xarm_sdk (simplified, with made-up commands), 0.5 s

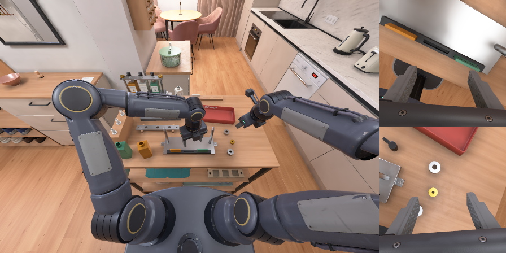R 428 -262 215, 41 0 -91, 43 -88 19, 66. L 366 -15 140, 0 0 -100, 37 -93 0, 72. Base. Head 0 53. Camera 47 -1 683, 61 0 -80, 0 -100 0
right.set_servo_cartesian([427.9, -262.4, 214.6, 168.1, -21.1, 30.5])
right.set_gripper_position(510)
left.set_servo_cartesian([366.2, -15.1, 140.3, -179.8, 0.2, 21.8])
left.set_gripper_position(556)
base.move(0.0, 0.0, 0.0)
head.move(0.0, 52.6)

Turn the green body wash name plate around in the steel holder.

right.set_servo_cartesian([409.3, -329.8, 220.9, 186.1, -12.8, -25.8])
left.set_servo_cartesian([368.7, -74.3, 98.5, -180.1, 0.1, 0.1])
head.move(0.1, 52.6)
